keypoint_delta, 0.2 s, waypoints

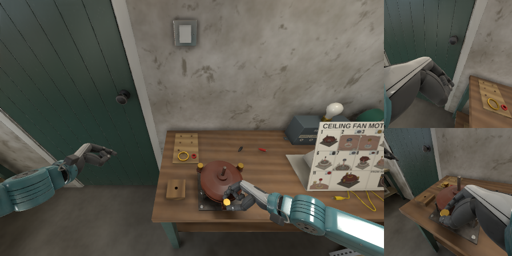R 124 533 198, -70 71 -13, -18 0 98, 9, tips 14 30 124, 15 63 125, 6 45 63. L -285 431 324, 63 64 44, 57 0 -82, 0, tips 21 -44 80, 18 -48 124, 6 -44 74. Base. Head 0 43. Camera 631, 0 68 73, 100 0 0

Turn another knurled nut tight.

R499500500499500509502500491t505533485i506470486m500500500 L500500500t500499500i500500500m500500500 B500500500 E500500
